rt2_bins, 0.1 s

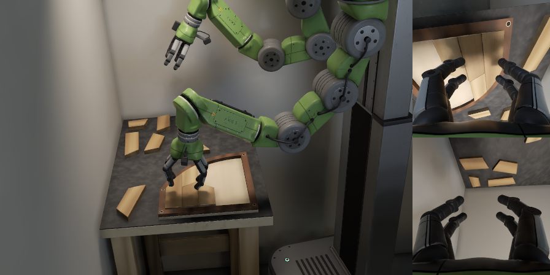R 524 -320 279, 51 -10 -85, 19 98 0, 60, tips 18 -38 147, 18 38 147, -18 38 147, -18 -38 147. L 574 156 78, 12 -8 -99, 95 -29 14, 59, tips 19 38 147, 18 -37 147, -18 -38 147, -18 38 147. Base. Camera 715 1393 910, -15 -86 -49, -98 20 -6

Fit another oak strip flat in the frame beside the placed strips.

0 128 128 128 128 128 128 132 128 128 128 128 128 128 128 128 128 128 128 128 142 127 125 159 123 123 135 128 128 128 128 128 128 128 128 128 128 128 128 128 128 128
